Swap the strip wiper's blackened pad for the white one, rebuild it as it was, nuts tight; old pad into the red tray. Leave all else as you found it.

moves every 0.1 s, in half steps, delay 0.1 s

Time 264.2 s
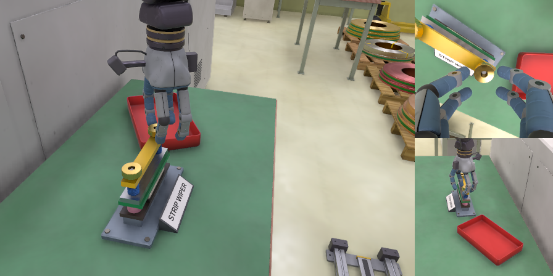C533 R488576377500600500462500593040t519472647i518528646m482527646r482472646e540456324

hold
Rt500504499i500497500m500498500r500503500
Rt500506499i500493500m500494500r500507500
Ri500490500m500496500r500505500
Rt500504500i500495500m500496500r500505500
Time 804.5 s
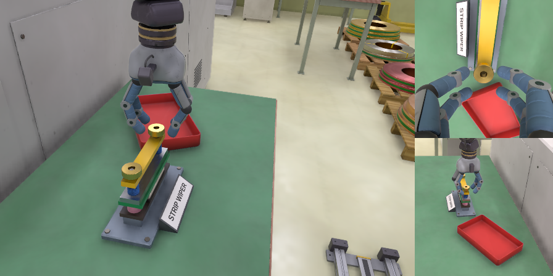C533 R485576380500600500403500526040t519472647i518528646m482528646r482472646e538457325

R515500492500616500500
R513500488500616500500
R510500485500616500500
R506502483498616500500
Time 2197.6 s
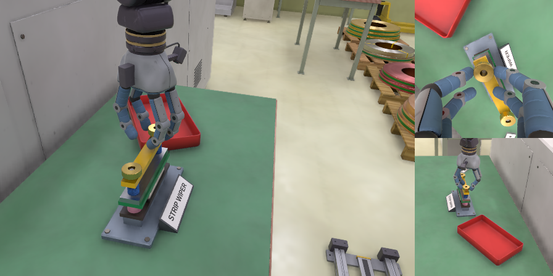C533 R481576372500600500583500445027t518479647i518522647m482521647r482480646e537456321

Rt500509497i500486495m500488496r500512496
Rt500511496i500483493m500485494r500515494
Ri500484494m500490496r500511496
R500500500500496500500t500512496i500483494m500493498r500507498
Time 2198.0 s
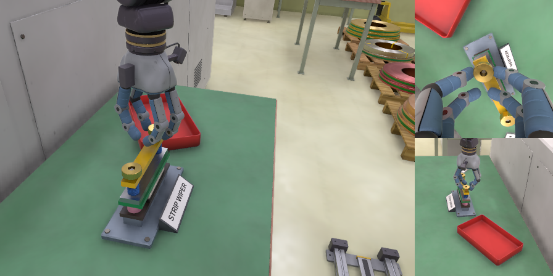C533 R481576372500600500583500445025t518480646i518521646m482511643r482490643e537456322

R502500498500486500500
R506500497500470500500
R508500497500450500500
R512500497500426500500
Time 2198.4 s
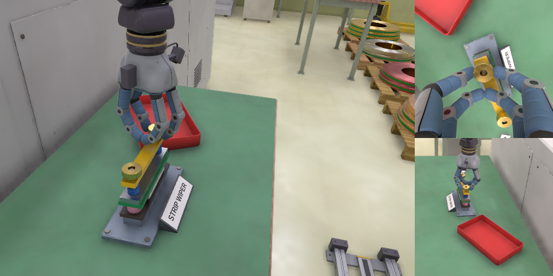C533 R481576372500600500590500457024t519480646i518520646m482507642r482494642e537456321

R514498498500402500500
R516498500502388500500
R517500504502382500500
R517500506502380500500t500510497i500484495m500499500r500502500
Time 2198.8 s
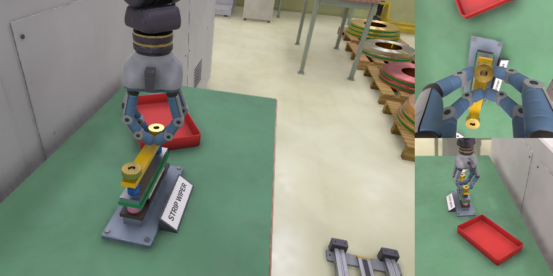C533 R484576371500600500597500524024t519480646i518520646m482507642r482494642e539455321

R514500513500380500500i500485495r500501500
R512500515500380502500t500509497
R508500515500380502500t499508497i500487496m500501500r500499500
R508500515502380500500t499507498i501489497m500503501r500497501
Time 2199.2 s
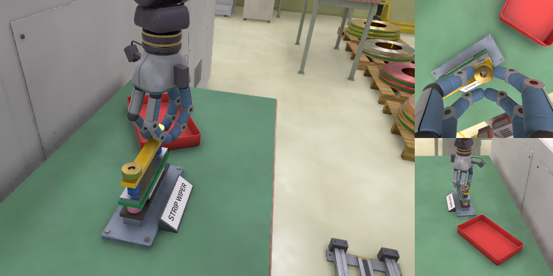C533 R487576374500600500557500582024t520480646i518520646m482507643r482494643e540455322

R502500518502382500500t499506498i501490497m500504501r500496501
R500500516502382500500i501490497
R498500516500380500500i501491497
R492500515500380500500i501490497
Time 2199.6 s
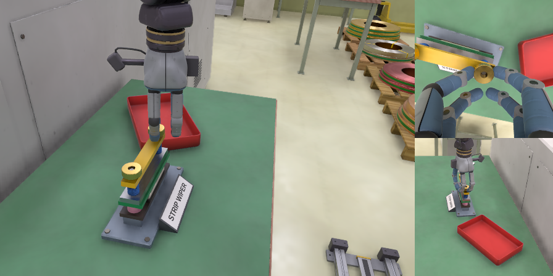C533 R487576377500600500468499595025t519480646i518521647m482511644r482490644e540456324

R490500515502380500500t499508497i501486496m500497499r500503499
R487500512502382500500i501487496
R483498508502382500500t499510496i501485495m500496498r500504498
R483498506502380500500i501485495m500497499r500504499
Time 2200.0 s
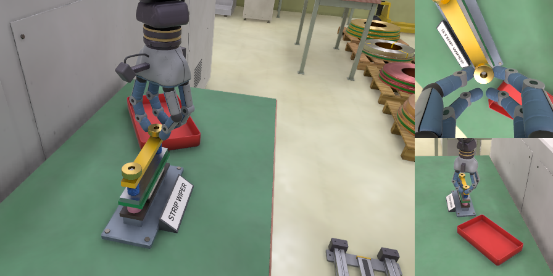C533 R485576380500600500409500540024t519480646i518520647m482509643r482492643e538457325

R482500500500380500500t499508497i502488496m500501500r500500501
R482500498500382500500t499510497i502487496m500499500r500501500
R481500496500382502500i502487496
R485498492502380502500t500509497i502488496m500500501r500500499
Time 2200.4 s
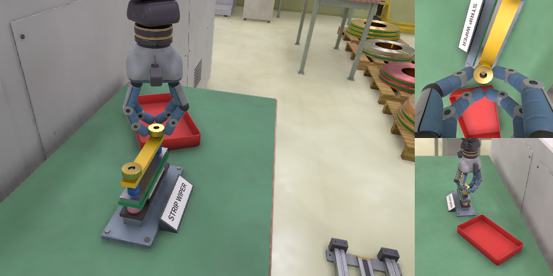C533 R482576379500600500408500460024t519480646i518520646m482508643r482493643e536458326

R485498492502380502500i502489496m500499500
R488500485502382500500t499508498i502491497m500503501r500497501
R492500483502382500500i502490497m500502500r500498501
R496500480500380500500t499507498i502491498m500503501r500497502
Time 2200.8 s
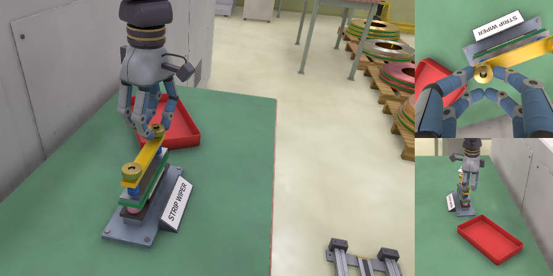C533 R479576377500600500467500406024t519479647i518520646m482509643r482492643e535458324

R500500482500380500500t499508497i502491497m500501500r500499500
R500500484500394500500i502491497
R505500487500416500500i502491497
R505500491500444500500t500509497i502489497m500499500r500501500
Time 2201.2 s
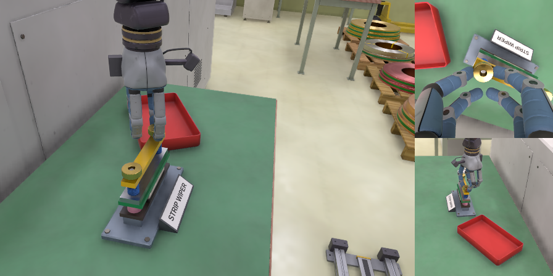C533 R479576374500600500543500410025t518479647i518520647m482511643r482491643e536457323

R504500496t500511496i502486495m500496498r500504498
Rt500512496i502485495m500494498r500505498
R500500500500500500500i502486495m500496498
Rt499511496i502486495
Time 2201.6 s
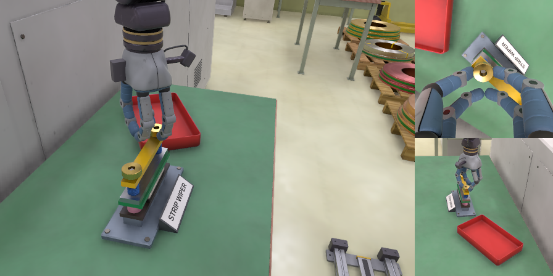C533 R480576373500600500558500418024t519480646i518520646m482507642r482494642e536457322

R500500500500502500500t500506498i501493498m500499500r500501500
R500500500500508500500t500499500i500499500m500501500r500499500
R498500502500520500500i500501500
R496500504500536500500m500501500r500499500
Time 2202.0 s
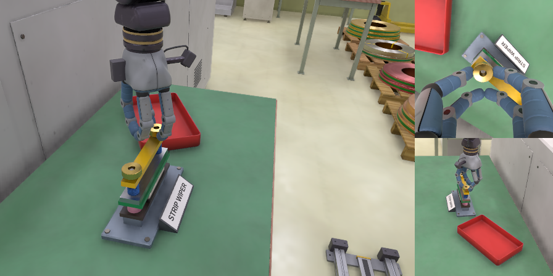C533 R480576373500600500555500416026t519478647i518520647m482508642r482493642e536457322

R497500508500558500500t500500499i500501500m500502500r500498500
R497500512500586500500t500499500i500501500
R498500516498604500500t500495500i500505500m500506501r500494501
R500500518498612500500t500492500i500507500m500514503r500485503
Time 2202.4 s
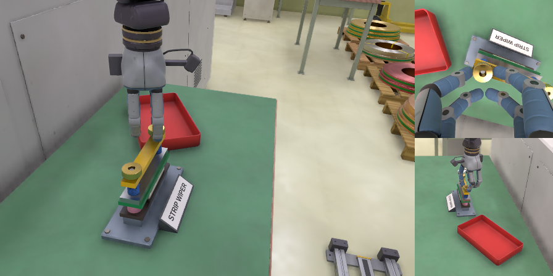C533 R479576376500600500501500400030t519476647i518522647m482510643r482491642e535458324

R504500518500614500500t500494500m500515504r500484504
R508500515500614500500t500498500i500503500m500513503r500486503
R510500513500612500500t500501500
R513500511498612500500t500502500m500504501r500496501
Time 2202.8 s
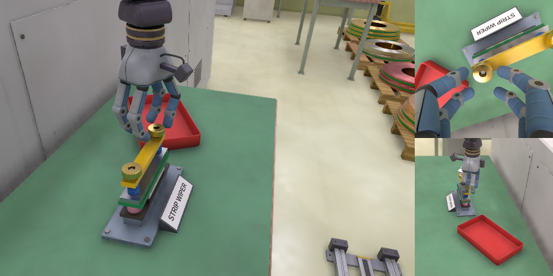C533 R480576379500600500429500429041t519471647i518528647m482525646r482474646e536458325

R515502508498612500500
R517500506498614500500m500502500
R516500502500614498500r500499500
R518500500500612498500
